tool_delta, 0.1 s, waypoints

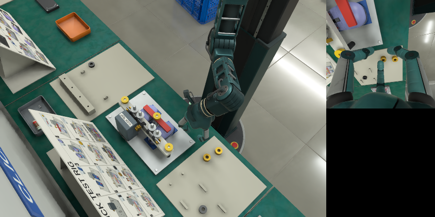R 147 945 463, -1 100 1, 100 1 -3, 38, tips 0 -27 152, 24 14 153, -23 14 152. Base. Camera 1051, 3 86 50, 100 -3 0

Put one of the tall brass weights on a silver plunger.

R475565516499499483499t500500500i500500500m500500500 B500500500
